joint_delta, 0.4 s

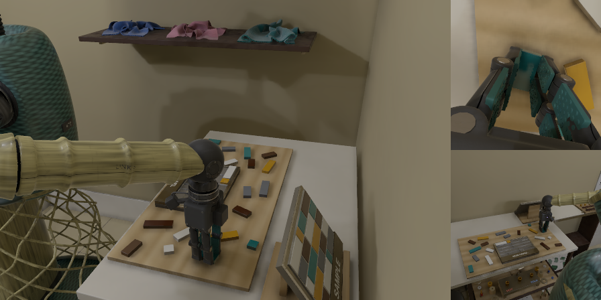R joints 118 59 51 108 -80 -73 -118, 701 -365 36, -1 0 -100, 33 94 0, 22. Torso joints 586. Base. Camera 835 -987 617, -12 88 -46, 99 13 -2

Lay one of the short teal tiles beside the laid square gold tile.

R525493503503520482534495 B500500500
